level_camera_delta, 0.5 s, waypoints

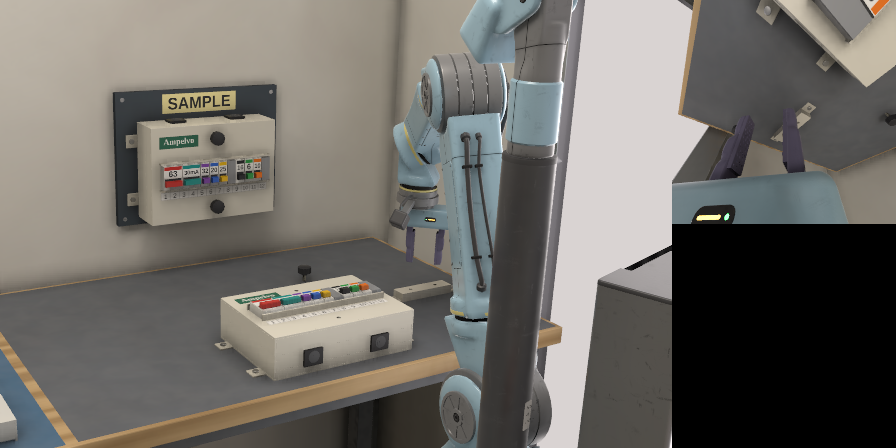R 150 502 1532, -1 100 0, -99 -1 17, 35. Base. Camera 621, 1 28 96, 100 -4 0

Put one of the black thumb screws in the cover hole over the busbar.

R618527560500433500500 B500500500
